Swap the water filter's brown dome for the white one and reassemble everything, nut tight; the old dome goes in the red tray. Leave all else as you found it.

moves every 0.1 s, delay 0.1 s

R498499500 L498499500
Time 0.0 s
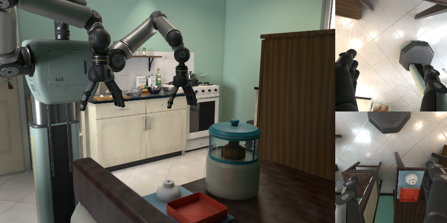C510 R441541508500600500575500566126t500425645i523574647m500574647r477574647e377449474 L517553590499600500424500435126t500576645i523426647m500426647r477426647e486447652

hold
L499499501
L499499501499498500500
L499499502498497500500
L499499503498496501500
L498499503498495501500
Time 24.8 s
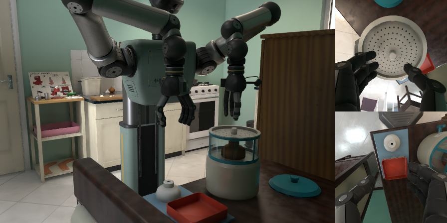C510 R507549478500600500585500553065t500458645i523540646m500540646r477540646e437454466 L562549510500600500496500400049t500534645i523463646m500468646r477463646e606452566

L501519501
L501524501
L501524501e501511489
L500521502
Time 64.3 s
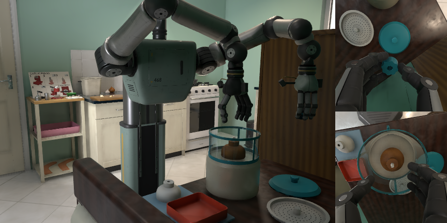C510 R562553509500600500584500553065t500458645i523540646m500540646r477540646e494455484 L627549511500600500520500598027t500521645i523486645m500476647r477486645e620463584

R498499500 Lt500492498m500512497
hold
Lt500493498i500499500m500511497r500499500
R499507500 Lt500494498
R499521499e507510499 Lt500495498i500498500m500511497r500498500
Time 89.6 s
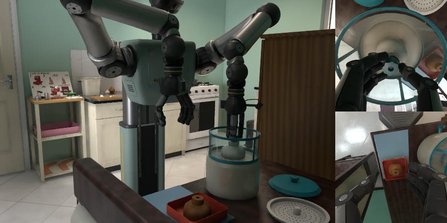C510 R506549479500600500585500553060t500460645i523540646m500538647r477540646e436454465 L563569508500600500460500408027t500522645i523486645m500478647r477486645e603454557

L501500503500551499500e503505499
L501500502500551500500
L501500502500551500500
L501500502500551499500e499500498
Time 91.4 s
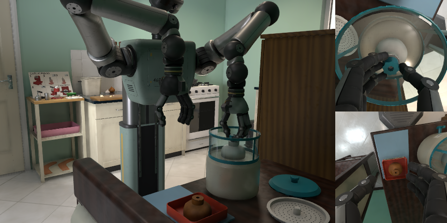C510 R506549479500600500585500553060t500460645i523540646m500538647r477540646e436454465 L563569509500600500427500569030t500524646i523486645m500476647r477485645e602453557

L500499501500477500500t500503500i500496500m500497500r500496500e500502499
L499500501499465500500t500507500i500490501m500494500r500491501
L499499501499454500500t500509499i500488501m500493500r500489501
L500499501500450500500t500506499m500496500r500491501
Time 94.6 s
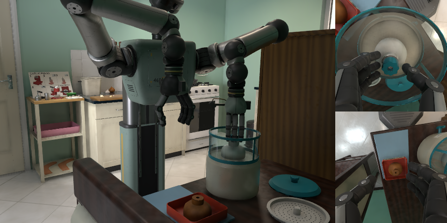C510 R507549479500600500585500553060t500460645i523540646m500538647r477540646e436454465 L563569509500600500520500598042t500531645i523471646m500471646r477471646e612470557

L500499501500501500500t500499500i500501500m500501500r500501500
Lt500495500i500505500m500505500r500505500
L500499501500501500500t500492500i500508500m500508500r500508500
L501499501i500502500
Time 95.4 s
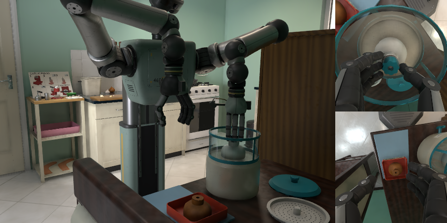C510 R507549479500600500585500553060t500460645i523540646m500538647r477540646e436454465 L563569509500600500523500597029t500523644i523477646m500476647r477478646e612470557

L500499500500536500500t500487496i500506499m500510498r500506499e497494500
L499499500500546500500i500504499m500511497
L499499500500550500500i500503500m500512497r500503500
L499499500500552500500t500488496i500503500m500513497r500502500e496493499
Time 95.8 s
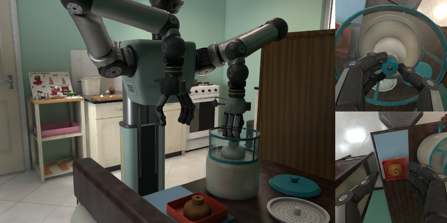C510 R507549479500600500585500553060t500460645i523540646m500538647r477540646e436454465 L564569509500600500567500574027t500520643i523485644m500476647r477484644e611468557

L498499501500551500500m500514497r500502500
L498499502500551500500t500487496
L499499502500552500500m500515496e495492499
L499499503500551499500
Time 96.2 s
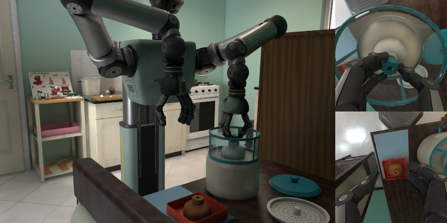C510 R507549479500600500585500553060t500460645i523540646m500538647r477540646e436454465 L564569508500600500600500506027t500520644i523487645m500476647r477486644e610466558

L499499503500551499500i500502500r500502500
L499499503501551499500
L500500504501551499500e494492498
L500500504501551500500e494491500
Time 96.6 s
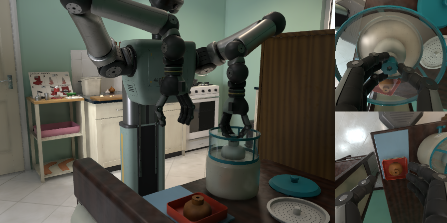C510 R506549479500600500585500553060t500460645i523540646m500538647r477540646e436454465 L563569508500600500575500434027t500520644i523488645m500476647r477488644e608463557

L501499504500551500500e495492501
L502499504500551499500t500488496m500514496r500499500
L502500504500551499500t500489497i500499500
L502500504501551499500m500513497
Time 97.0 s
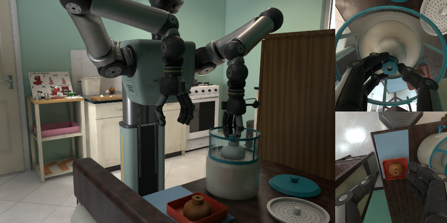C510 R506549479500600500585500553060t500460645i523540646m500538647r477540646e436454465 L563569508500600500507500400027t500521644i523488645m500476647r477488644e606459557

L503500503501551499500t500489497m500512497r500499501e494492499
L503500503500551500500
L504500503500551500500t500490496i500499500m500511497r500499500
L504500502500551499500t500490497r500499500
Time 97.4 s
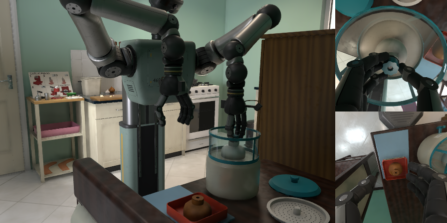C510 R506549479500600500585500553060t500460645i523540646m500538647r477540646e436454465 L562569508500600500435500424027t500522645i523487645m500477647r477487645e604456557

L504500501500551499500t500490497i500499500m500510497e500501499
L503500501500551499500t500489496
L503500501500550500500t500487496m500510497
L503500500500551500500i500501500
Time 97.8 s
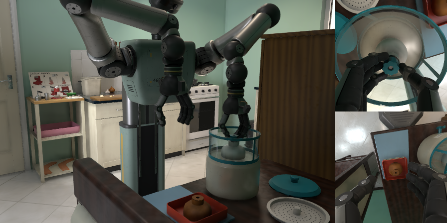C510 R506549479500600500585500553060t500460645i523540646m500538647r477540646e436454465 L563569509500600500400500492027t500522645i523487645m500477647r477486645e603455557

L503500500500551499500t500486496m500511497r500501500
R500499501 L502500500500547499500e492492498
L502500500500530499500
Lt500488496
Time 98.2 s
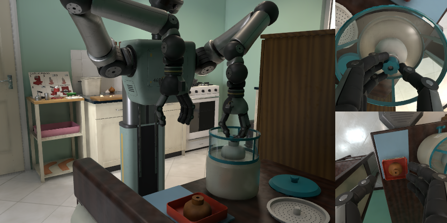C510 R506549479500600500585500553060t500460645i523540646m500538647r477540646e436454465 L563570509500600501422499562027t500522645i523487645m500477647r477487645e600452557

L502500499499501500500t500489496m500510497r500499500
Lt500490497i500499500
Lt500492498m500507498
Lt500497499i500499500m500502499
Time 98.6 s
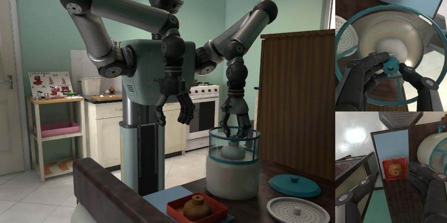C510 R506549479500600500585500553060t500460645i523540646m500538647r477540646e436454465 L563570509500600500428500570027t500522645i523487645m500477647r477487645e600451557

Lt500499500m500499500
L501500500500498500500t500500499
L501500500500496500500t500500499i500499500m500499500r500499500
L501500500500488500500m500498500
L500499501499477500500t500502500i500497500m500496500r500497500
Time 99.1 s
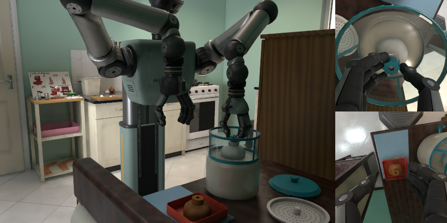C510 R507549479500600500585500553060t500460645i523540646m500538647r477540646e436454465 L563570509500600501427500568031t500525645i523486645m500476647r477486645e600452557

L500499501499463500500t500505500i500490501m500494500r500490501
L500500501500453500500t500508499i500487501m500494499r500487501
L499500501500450500500m500497499e504507497
L500500501500449500500t500503500i500494501m500500499r500494501
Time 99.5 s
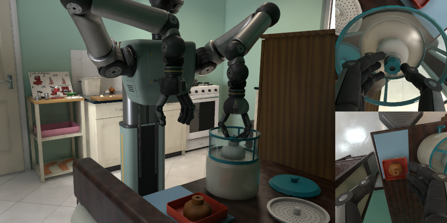C510 R507549479500600500585500553060t500460645i523540646m500538647r477540646e436454465 L564570509500600500403500523040t500529645i523478646m500471647r477478646e603454557

L500499501500449500500t500499500m500501500
L499499501500449500500i500498500r500498500e504508499
L499499501500449500500i500499500r500499500
L499499501500448500500
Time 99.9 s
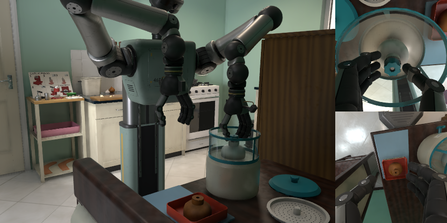C510 R507549479500600500585500553060t500460645i523540646m500538647r477540646e436454465 L564570509500600500414500449043t500532645i523472646m500471646r477472647e605457557

L500500501500449500500e504507499
L500500501500449500500
L500499501500449500500
L500499501499449500500
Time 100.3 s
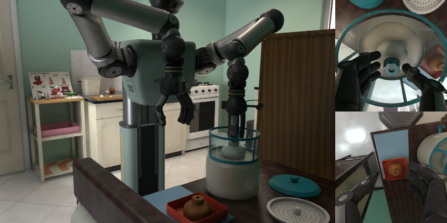C510 R507549479500600500585500553060t500460645i523540646m500538647r477540646e436454465 L564570509500600500475500403042t500531645i523471646m500471647r477471646e607461557

L500500501499448499500e503506498
L499500501500448500500
L499499501500449500500
L500499501500449500500e503507499
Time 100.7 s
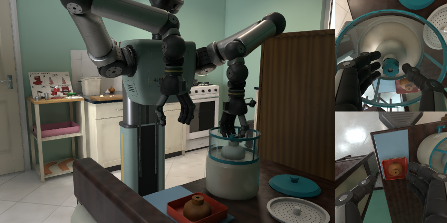C510 R507549479500600500585500553060t500460645i523540646m500538647r477540646e436454465 L564570509500600500551500414042t500531645i523471646m500471647r477471646e609464557

L500500501500449500500
L499500501500449500500
L499499501499449500500e503506499
L500499502500449500500
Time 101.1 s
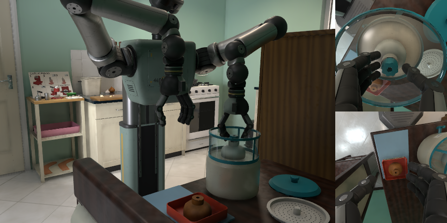C510 R507549479500600500585500553060t500460645i523540646m500538647r477540646e436454465 L564570509500600500597500474042t500531645i523471646m500471647r477471646e611468557

L499499501500449500500
L500500501500449500500e502507499
L500500501499449500500
L499499501499449500500e499498500
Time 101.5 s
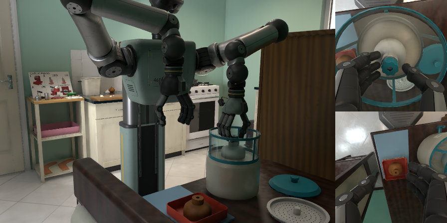C510 R507549479500600500585500553060t500460645i523540646m500538647r477540646e436454465 L564570509500600501587500550042t500531645i523471646m500471647r477471646e612470557

L499499502500449500500e497493500
L499499501500452500500
L499499501500471500500
L500499501500490500500
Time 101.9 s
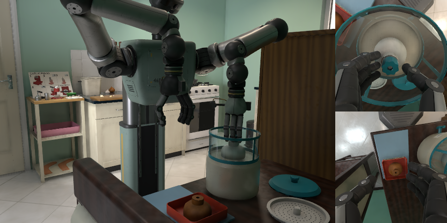C510 R506549479500600500585500553060t500460645i523540646m500538647r477540646e436454465 L563570509500600500529499596042t500531645i523471646m500471647r477471646e612470557

hold
hold
Lt500499500i500501500m500502500r500501500
L500500501499501500500t500495500i500505500m500505500r500505500
Lt500492500i500508500m500508500r500508500
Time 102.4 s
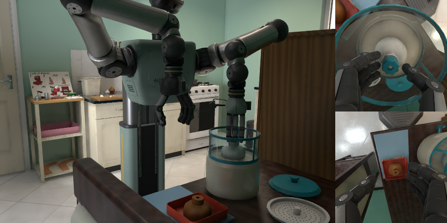C510 R507549479500600500585500553060t500460645i523540646m500538647r477540646e436454465 L564570509500600501520499598042t500531645i523471646m500471647r477471646e612470557

L499499501500501500500t500490500i500505500m500505500r500505500
L499499501t500496500i500505500m500501500r500505500
L499499501500503500500i500505500m500499500r500505500
L499499501500512500500t500496499i500502500m500504499r500502500e498496499
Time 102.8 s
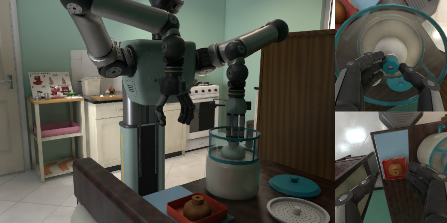C510 R507549479500600500585500553060t500460645i523540646m500538647r477540646e436454465 L564570509500600500521500598031t500524645i523478646m500476647r477478646e612470557

L499499501500523500500t500489497i500504499m500508498r500504499
L499500501500535500500t500485495i500505498m500511497r500505498
L500500501500545500500t500491497i500502499m500508498r500502499e497495500
L500499500500551500500i500502500m500510498r500502500
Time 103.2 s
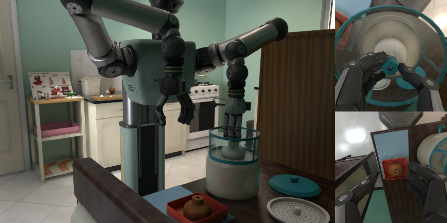C510 R507549479500600500585500553060t500460645i523540646m500538647r477540646e436454465 L563570509500600500552500585027t500521644i523483646m500476647r477483646e611469557

L499499500500551500500t500492498i500501500m500511498r500501500
L499499501500551500500t500490496i500502499m500512497r500502499e494493498
L499499501500551499500t500488496i500503499m500513497r500503499
L499499502500552499500t500490497i500501500m500512497r500501500
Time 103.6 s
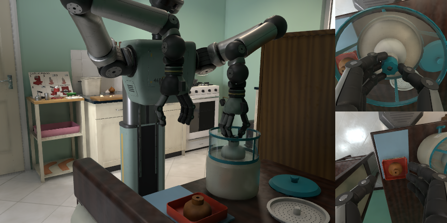C510 R507549479500600500585500553060t500460645i523540646m500538647r477540646e436454465 L564570508500600500597500525027t500521644i523485645m500476647r477485645e610465557

L499499502501551500500t500489496i500501500m500513497r500501500e495494498
L499500502501551500500t500487495i500502499m500514496r500502499
L500499503500551500500
L500499503500551500500t500486495m500514496e495492500
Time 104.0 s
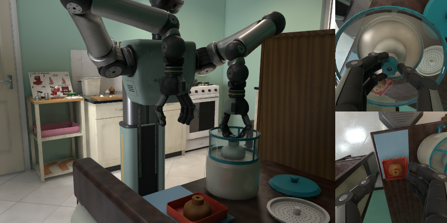C510 R507549479500600500585500553060t500460645i523540646m500538647r477540646e436454465 L563570508500600500586500450027t500520644i523487644m500476647r477487645e608462557

L500500503500551499500i500501500r500501500
L500499503500551499500
L501499504500551499500e494493499
L501499504500550500500e493491500
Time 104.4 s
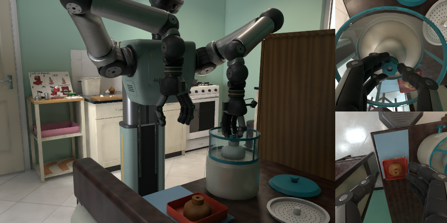C510 R506549479500600500585500553060t500460645i523540646m500538647r477540646e436454465 L563570508500600500526500403026t500520644i523488644m500476647r477488644e606459557

L501499504501551500500
L502499503500551499500t500487495
L502500503500551499500
L503499503500552499500m500513497
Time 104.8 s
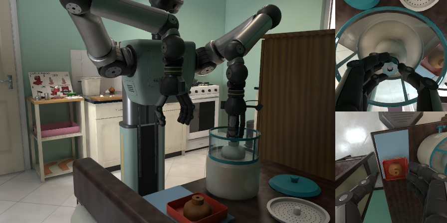C510 R506549479500600500585500553060t500460645i523540646m500538647r477540646e436454465 L563570508500600500451500413026t500521645i523488644m500477647r477488644e603456557

L503499503500551500500i500499501m500512497e502502501
L503500502500551500500
L503500502500551500500t500487496r500499501
L503499502500551499500e502503500
